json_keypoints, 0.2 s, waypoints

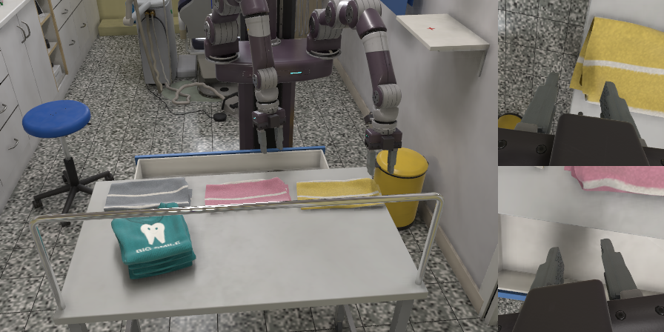R 459 -56 881, 21 7 -97, 31 -95 0, 45. L 611 253 878, 20 0 -98, -1 -100 0, 50. Base. Camera 1737 -233 1696, -82 7 -57, 9 100 -1
{"right": {"points": [433.7, -64.8, 997.9, 449.2, -25.2, 881.1, 469.7, -86.9, 881.0]}, "left": {"points": [586.9, 252.4, 995.2, 611.2, 217.6, 877.6, 611.6, 287.6, 877.8]}, "base": [0.0, 0.0, 0.000]}

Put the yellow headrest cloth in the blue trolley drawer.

{"right": {"points": [460.9, -46.8, 1002.3, 479.5, -6.5, 886.2, 491.7, -70.4, 884.2]}, "left": {"points": [587.2, 252.5, 995.1, 611.3, 217.7, 877.5, 611.8, 287.7, 877.6]}}
